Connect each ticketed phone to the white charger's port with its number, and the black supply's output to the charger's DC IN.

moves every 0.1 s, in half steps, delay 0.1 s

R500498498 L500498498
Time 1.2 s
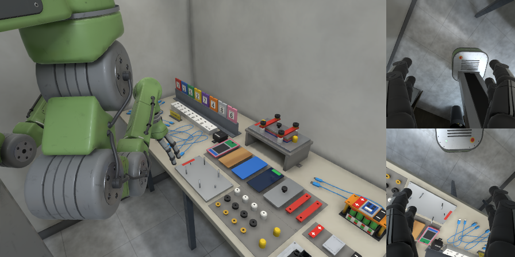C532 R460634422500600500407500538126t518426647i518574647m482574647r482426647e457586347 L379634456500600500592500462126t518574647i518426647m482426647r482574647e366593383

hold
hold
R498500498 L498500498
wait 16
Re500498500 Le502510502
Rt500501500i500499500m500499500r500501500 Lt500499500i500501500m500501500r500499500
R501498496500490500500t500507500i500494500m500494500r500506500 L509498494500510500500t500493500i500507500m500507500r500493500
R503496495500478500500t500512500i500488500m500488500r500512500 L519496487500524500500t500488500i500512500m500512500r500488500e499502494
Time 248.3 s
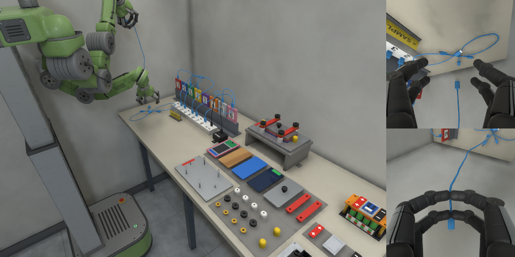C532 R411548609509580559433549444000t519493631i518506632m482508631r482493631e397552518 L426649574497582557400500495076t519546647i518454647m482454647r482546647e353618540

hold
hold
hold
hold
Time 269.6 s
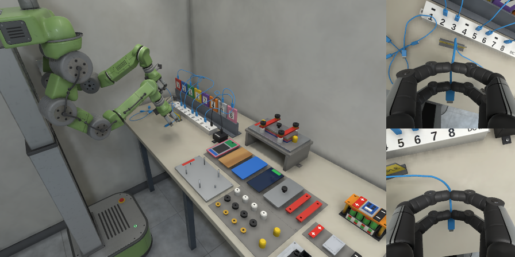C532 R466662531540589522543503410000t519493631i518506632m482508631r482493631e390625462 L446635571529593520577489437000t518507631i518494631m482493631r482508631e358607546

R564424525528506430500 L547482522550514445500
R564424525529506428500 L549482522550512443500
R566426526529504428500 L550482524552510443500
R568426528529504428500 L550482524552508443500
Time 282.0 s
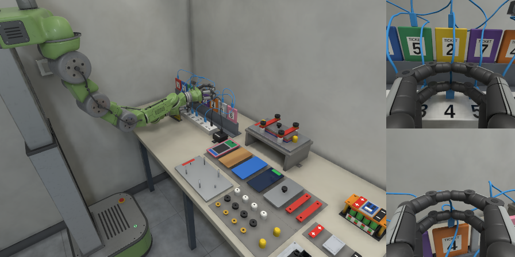C532 R523634566591494540540502408000t518495632i518506632m482508631r482493631e413631486 L484665589583499556556500417000t518506631i518494631m482493632r482508631e362636545

R500500500i500485491m500486492r500513492
R498498502t500510493i500485490m500485491
hold
Rm500486491
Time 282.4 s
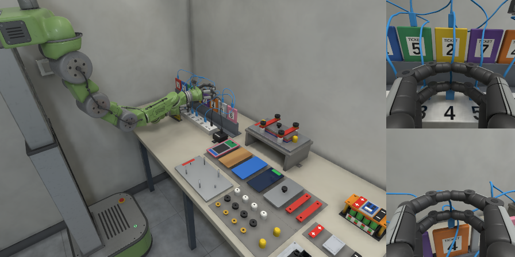C532 R524633567591495540540501408000t518495631i518506632m482507631r482493631e413631486 L485665590583499556556500417000t518506631i518494631m482493632r482508631e362636545

hold
hold
R498498500t500505495i500491493m500491494r500508494
Rt500497498i500501497m500500498r500499498
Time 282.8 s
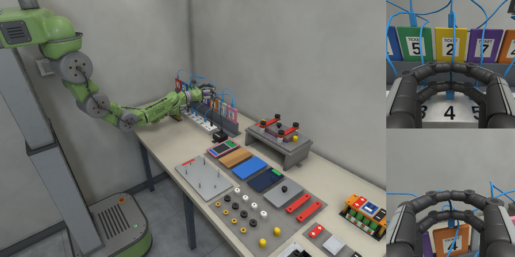C532 R523633567591495540540501408000t518495631i518506632m482507631r482493631e413631486 L485665589583499556556500417000t518506631i518494631m482493632r482508631e362636545

Rt500491500i500508499m500507499r500493499
Rt500491501i500509500m500508500r500492500
Rt500494501m500508501r500492501
Rm500504501r500497501
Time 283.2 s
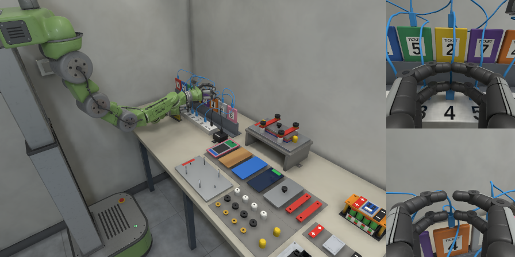C532 R523634567591496540540501409010t518486631i518512630m482513630r482487630e413631486 L485665589583499556556500417000t518506631i518494631m482493632r482508631e362636545

Rt500499499m500501500
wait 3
R498496500500494500500
R500496500500488500500
R500496500498482498500
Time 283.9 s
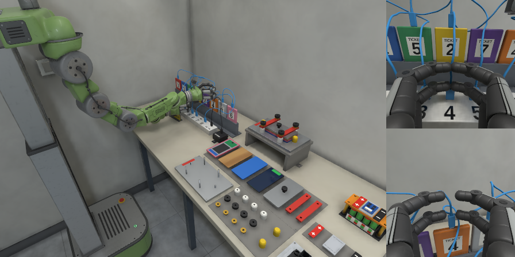C532 R523633567591495541542502409014t518485630i518515631m482515631r482485631e413631485 L485665589583499556556500417000t518506631i518494631m482493632r482508631e362636545

R498498498498478498500
R498496498500476498500
R499494496500478498500
hold
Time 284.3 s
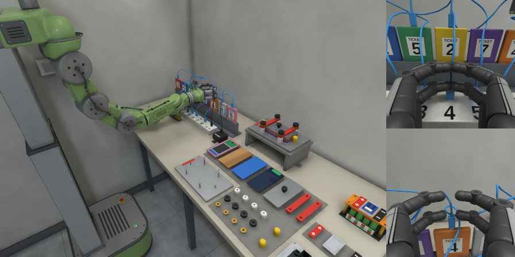C532 R523633567584495554554501416014t518485630i518515631m482515631r482485631e413632482 L485665589583499556556500417000t518506631i518494631m482493632r482508631e362636545

hold
hold
Rt500503500i500497500m500497500r500503500
Rt500505500i500495500m500495500r500505500
Ri500495500m500495500r500505500
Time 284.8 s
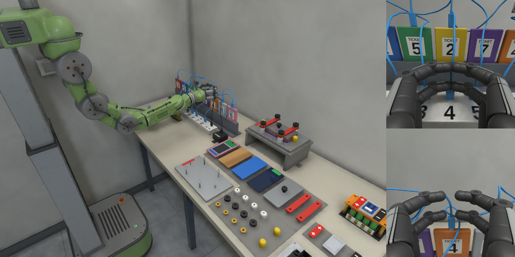C532 R523633567581494558559500419011t518486630i518513631m482514631r482486631e414632481 L485665589583499556556500417000t518506631i518494631m482493632r482508631e362636545

Rt500504500i500495500m500495500r500505500
Rt500503501i500495500m500495500r500505500
Rt500503500i500495500m500495500r500505500
Rt500504500i500496500m500495500r500505500
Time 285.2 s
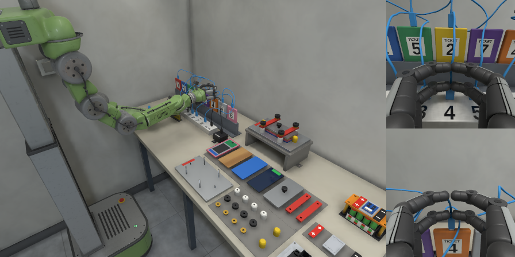C532 R523633567581494558559500419000t518492631i518507631m482508631r482492631e414632481 L485665589583499556556500417000t518506631i518494631m482493632r482508631e362636545

Rt500500499i500499499m500499499r500502499
Rt500501498i500496497m500495496r500505496
Ri500497498m500496497r500504497
Rt500502498i500496497m500494496r500505496
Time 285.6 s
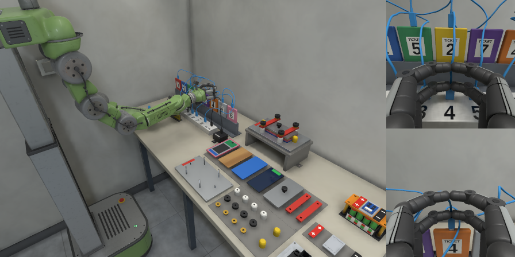C532 R523633567581494558559500419000t518492630i518505630m482508631r482493631e414632481 L485665589583499556556500417000t518506631i518494631m482493632r482508631e362636545

Rt500501500i500498499m500496498r500504498
Rt500501500
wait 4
R500500500
hold
hold
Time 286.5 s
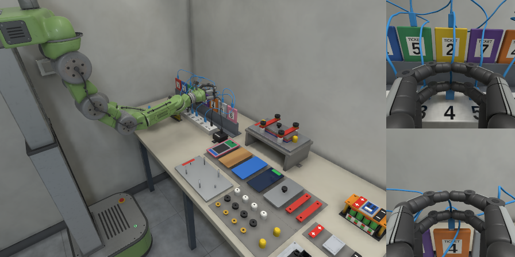C532 R523633567581494558559500419000t518492630i518505630m482508631r482493631e414632481 L485665589583499556556500417000t518506631i518494631m482493632r482508631e362636545

R496500499500498500500
hold
hold
R498500498500506500500
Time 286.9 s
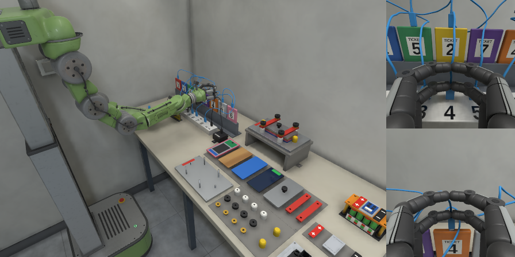C532 R523633567581494559559500419000t518492630i518505630m482508631r482493631e414632481 L485665589583499556556500417000t518506631i518494631m482493632r482508631e362636545

R496500497500512500500
R496502499500516500500
R494504499500516500500t500503498i500496497m500494496r500506496
R496510497t500506496i500491495m500489493r500511493
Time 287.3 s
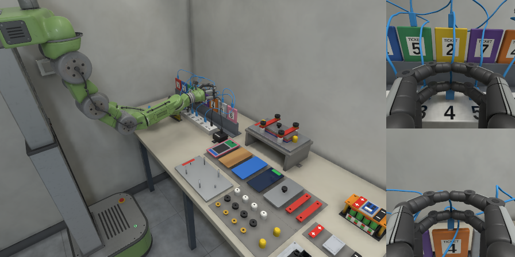C532 R523633567584494554554500416000t518492630i518505630m482508631r482493631e413632482 L485665589583499556556500417000t518506631i518494631m482493632r482508631e362636545

R495518497500506500500t500508495i500489493m500486491r500514491
R495524497t500507496
R494528499
R496528497
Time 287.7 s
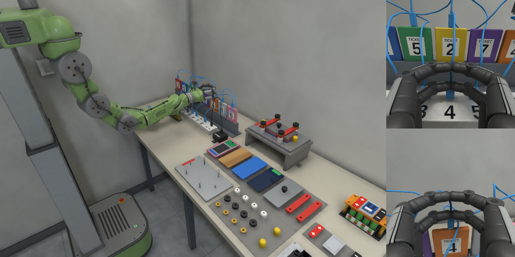C532 R523633567587493549549500413000t518494629i518504629m482508631r482493631e413633483 L485665589583499556556500417000t518506631i518494631m482493632r482508631e362636545

Ri500489494
hold
R496526499
Rt500507496
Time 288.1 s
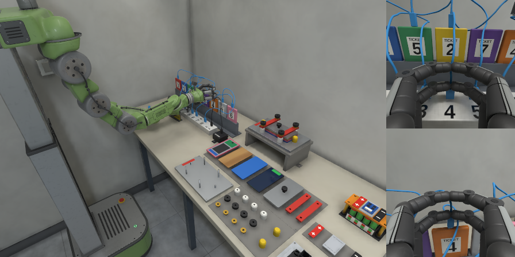C532 R523634567587492549549500413000t518493629i518504629m482508631r482493631e413633483 L484665589583499556556500417000t518506631i518494631m482493632r482508631e362636545

hold
R495526497
hold
R496528497i500489493
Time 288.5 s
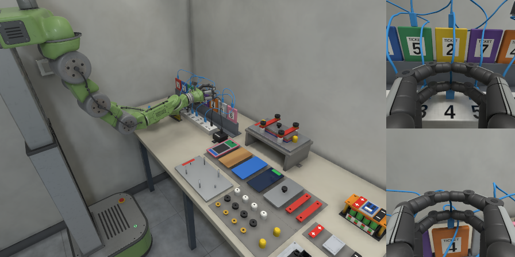C532 R523634567587492549549500413000t518493630i518504630m482508631r482493631e413633483 L485665589583499556556500417000t518506631i518494631m482493632r482508631e362636545

R498530500
R500530500
hold
hold
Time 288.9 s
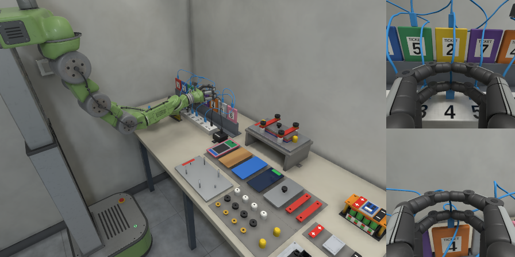C532 R524634567587492549549500413000t518493630i518504630m482508631r482493631e414633484 L484665589583499556556500417000t518506631i518494631m482493632r482508631e362636545

hold
hold
R498518500
R498510500
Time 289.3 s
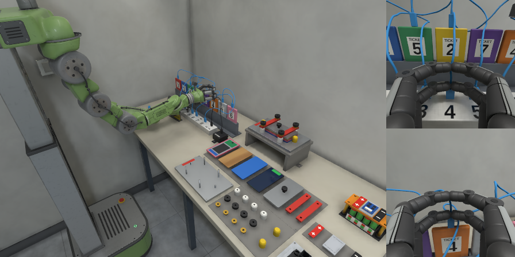C532 R524634567587493549549500413000t518493630i518504630m482508631r482493631e414633484 L484665589583499556556500417000t518506631i518494631m482493632r482508631e362636545

R498502500
R496496499
R496494499
hold
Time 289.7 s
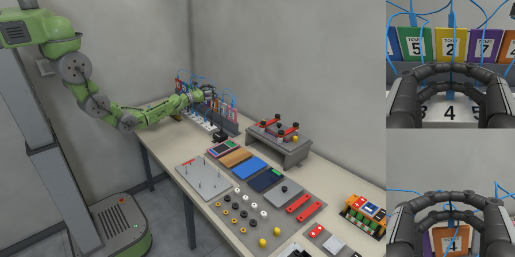C532 R524634567587494549549500413000t518493630i518504630m482508631r482493631e413632483 L485665590583499556556500417000t518506631i518494631m482493632r482508631e362636545

hold
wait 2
R498494500
R498492500
hold
